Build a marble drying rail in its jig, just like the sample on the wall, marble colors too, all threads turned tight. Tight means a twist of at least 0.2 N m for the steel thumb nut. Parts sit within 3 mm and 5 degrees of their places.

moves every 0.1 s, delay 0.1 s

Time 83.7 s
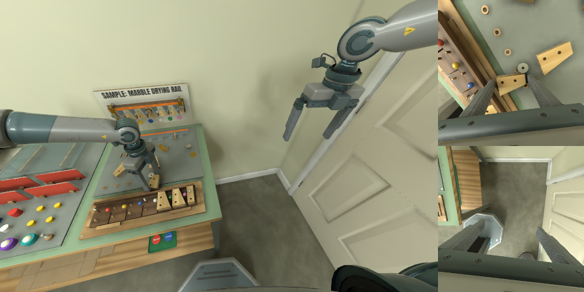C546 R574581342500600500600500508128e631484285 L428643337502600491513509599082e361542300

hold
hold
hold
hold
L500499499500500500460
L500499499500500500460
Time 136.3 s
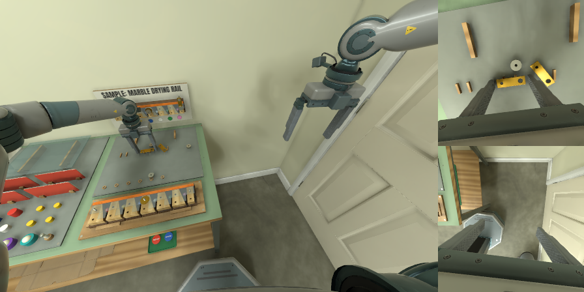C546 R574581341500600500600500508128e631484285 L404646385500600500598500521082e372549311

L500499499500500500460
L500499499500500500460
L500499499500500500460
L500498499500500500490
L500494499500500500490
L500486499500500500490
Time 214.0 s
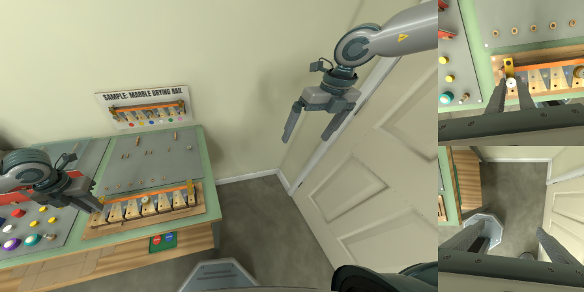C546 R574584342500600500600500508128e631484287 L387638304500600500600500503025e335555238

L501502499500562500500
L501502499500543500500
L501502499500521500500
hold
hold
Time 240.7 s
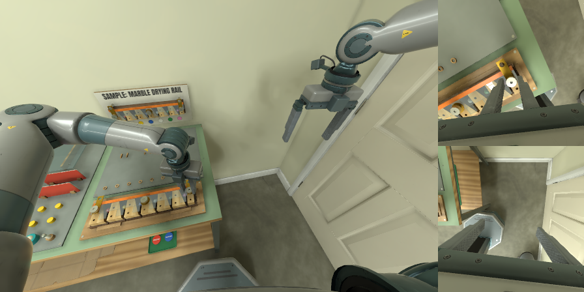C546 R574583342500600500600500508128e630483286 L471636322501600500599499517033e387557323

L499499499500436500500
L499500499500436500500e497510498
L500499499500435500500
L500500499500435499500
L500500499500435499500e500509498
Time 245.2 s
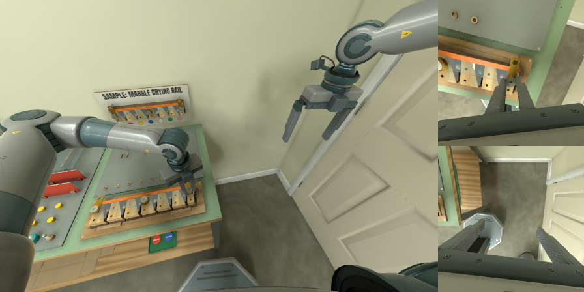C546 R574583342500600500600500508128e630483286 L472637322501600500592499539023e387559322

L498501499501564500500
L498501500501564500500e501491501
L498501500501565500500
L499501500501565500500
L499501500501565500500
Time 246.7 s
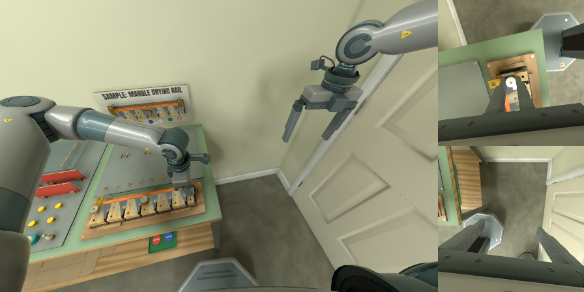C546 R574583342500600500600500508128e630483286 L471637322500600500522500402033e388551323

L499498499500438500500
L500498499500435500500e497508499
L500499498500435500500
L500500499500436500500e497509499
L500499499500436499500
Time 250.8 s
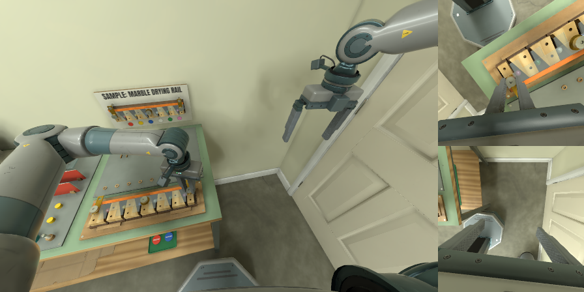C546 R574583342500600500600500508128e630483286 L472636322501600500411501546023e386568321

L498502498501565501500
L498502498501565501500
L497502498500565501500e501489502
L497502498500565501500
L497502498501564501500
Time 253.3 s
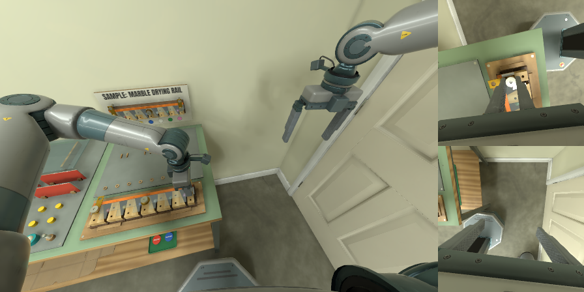C546 R574583342500600500600500508128e630484286 L471637322500600500522500402033e388550324

L500499499500441500500e497509499
L500498499500438500500
L499499499500438500500
L500499499500438499500e497507498
L499500499500438499500
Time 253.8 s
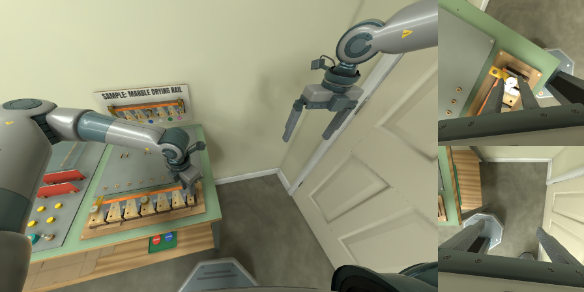C546 R574583342500600500600500508128e630483286 L471636322500600500588500453033e388554323

L499499499500438500500
L499500499499438500500
L500500499500438500500e498510499
L500500499500438500500
L500499499500438500500
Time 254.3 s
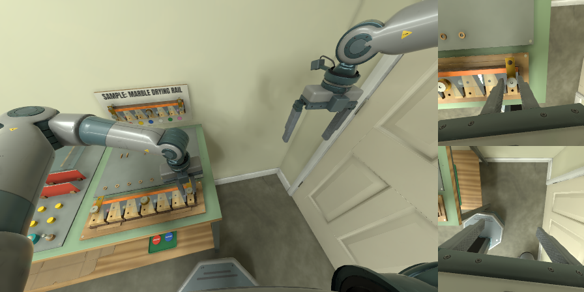C546 R574583342500600500600500508128e630484286 L471637322500600500583500556033e387558322

L500499499500438499500e498508498
L499499499500438499500
L499500499500438499500
L499500498499438500500
L500499499500438500500e499510499
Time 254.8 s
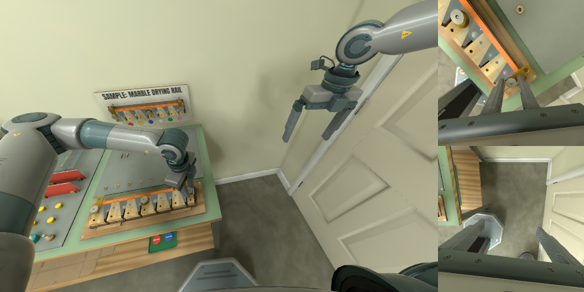C546 R574583342500600500600500508128e630484286 L471637322501600500499500600033e386563321

L500499499500439500500
L500499499500439500500e500508499
L499499499500438500500
L499500499500438500500
L500500499500438499500e500510498
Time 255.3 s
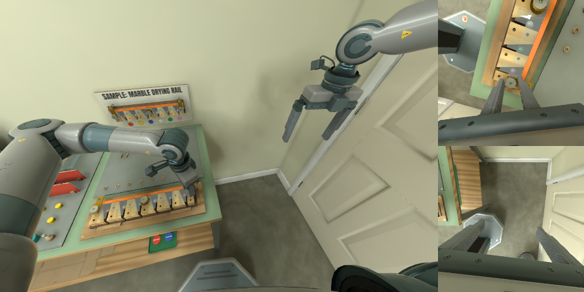C546 R574583342500600500600500508128e630484286 L471637322500600501416500554033e386568321

L499500499500438500500
L499499499500438500500
L500499499500438500500
L500499499500442500500e499510498
L500500499500460500500
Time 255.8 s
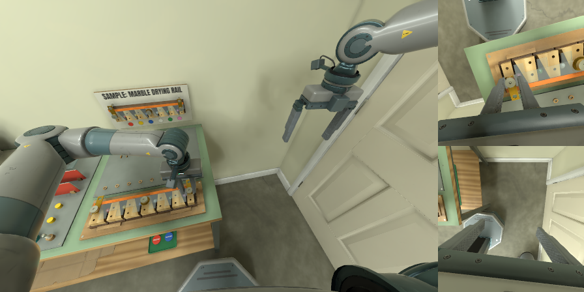C546 R574583342500600500600500508128e630483286 L471636322500600501405500469033e387572320

L499500499500481500500
hold
L499499499500499500500
hold
hold
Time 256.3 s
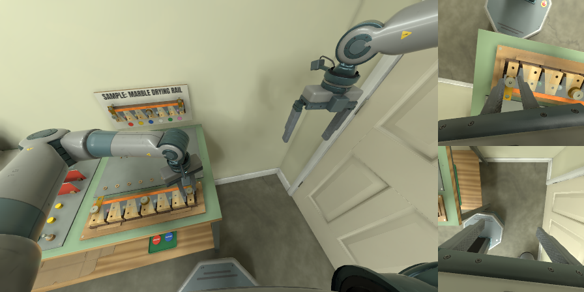C546 R574583342500600500600500508128e630484286 L471637322500600500416500446033e387573320

L500499499500523500467
L500499499500545500500
L499500498500560500500e498488502
L498501498501563500500
L498501498501564500500
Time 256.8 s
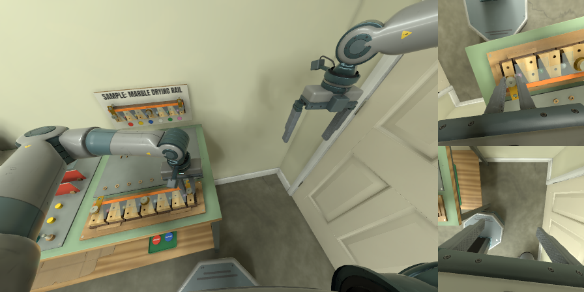C546 R574583342500600500600500508128e630484286 L471637322501600501400501507025e386569320

L498502498501564500500
L498502498500564501500e500490502
L497502498500564501500
L497502498500564501500
L497502498500564501500e501490502
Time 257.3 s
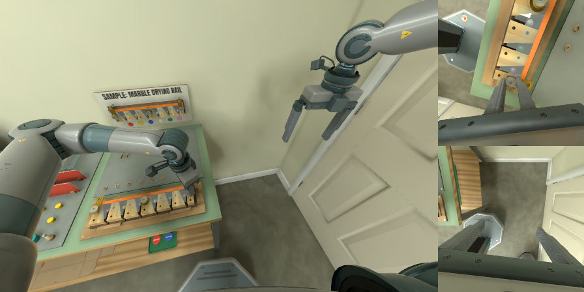C546 R574583342500600500600500508128e630484286 L472637322501600501463500593025e386565321

L497502499501564501500
L497502499501564501500
L497502499501564501500
L497502499501564501500e501489502
L497502500501564501500
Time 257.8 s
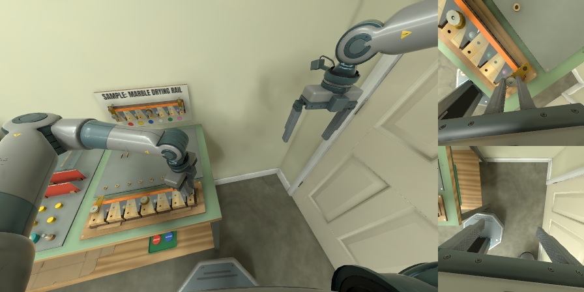C546 R574583342500600500600500508128e630484286 L472637322502600500551499586025e386560322

L497502500501563501500
L498501500501564501500
L498501499500560501500e501490502
L498501499500541501500
L498501499500520500500
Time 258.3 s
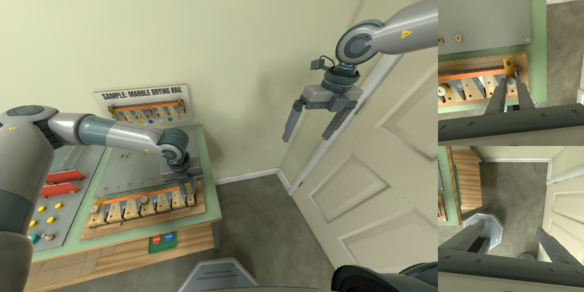C546 R574583342500600500600500508128e630484286 L471637322501600500599499512023e387556323

hold
hold
hold
L498501499501517501500
L498501499501531501500
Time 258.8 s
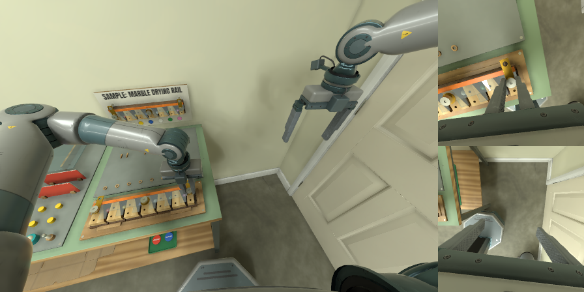C546 R574583342500600500600500508128e630484286 L471637322501600500600499497023e387556323

L498501499501528501500
L498501499500515500500
L498501498500506500500
hold
hold
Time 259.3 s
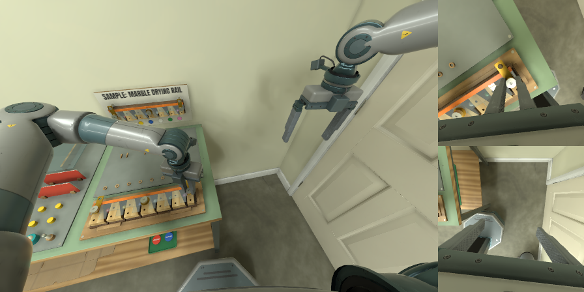C546 R574583342500600500600500508128e630484286 L471637322501600500598499478023e387555323

L498501498500518500500
L498501498500531500500
L498501498500529500500
Le502494501
hold
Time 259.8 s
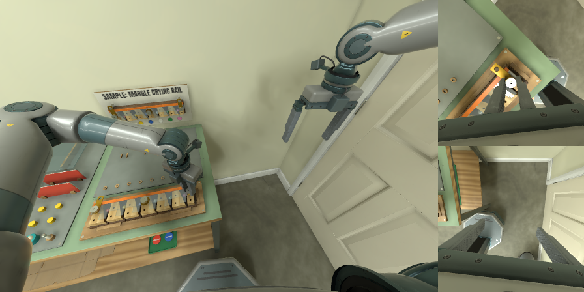C546 R574583342500600500600500508128e630484286 L471637322501600500587499451025e387554323

hold
hold
L498500499500501500520
hold
hold
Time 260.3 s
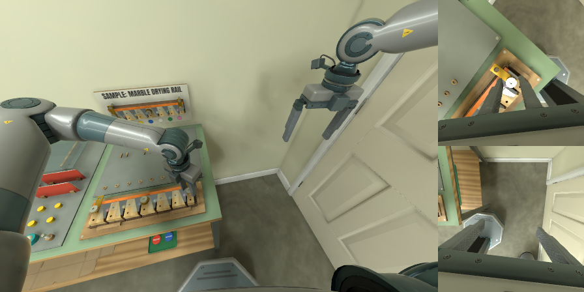C546 R574582342500600500600500508128e630483286 L471637322501600500586499450045e388552323

hold
L500497499
L500485499
L499471499500498499500
L491468501500492499500
L480471504500485500500
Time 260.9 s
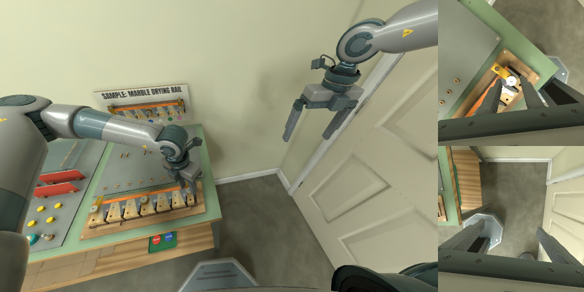C546 R574582342500600500600500508128e630483285 L471630322502600500587499451045e386547322

L466470509500475500500
L456465512500467500500
L449461514500463501500
L449461514499463501500e461477463
L457466512499468501500
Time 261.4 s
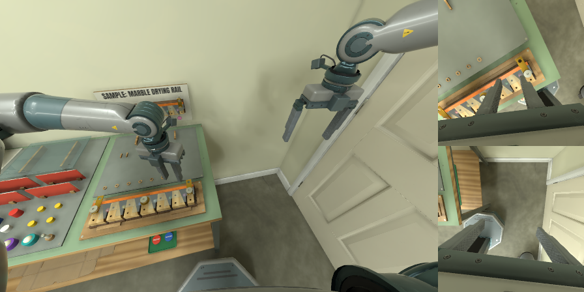C546 R574582342500600500600500508128e631483286 L454615327501600501600499494045e369538308

L468473509499476500500
L482485504500486501500
L492493502
hold
hold
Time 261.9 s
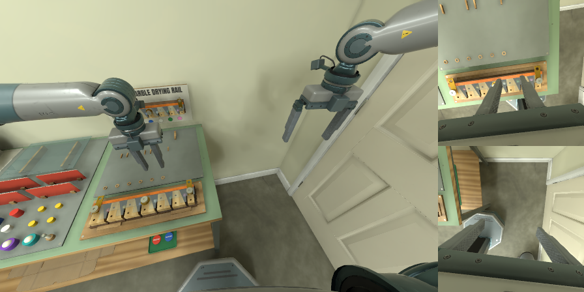C546 R574583342500600500600500508128e631484286 L443607330501600500597499523045e363535301

hold
hold
hold
hold
L500500499
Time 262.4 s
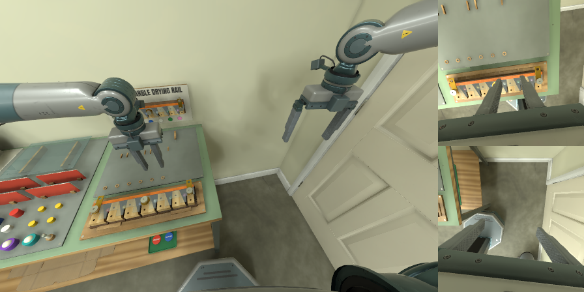C546 R574583342500600500600500508128e631484286 L443607330500600500597499522045e363535301

hold
hold
hold
hold
hold
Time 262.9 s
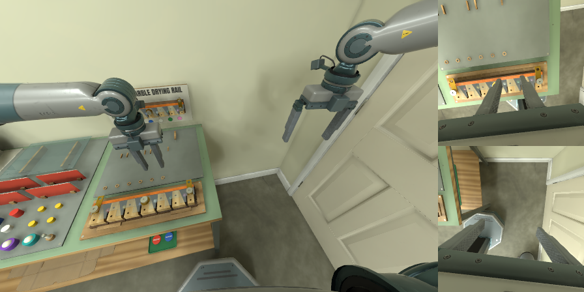C546 R574583342500600500600500508128e631484286 L443607330500600500597499522045e363535301

done
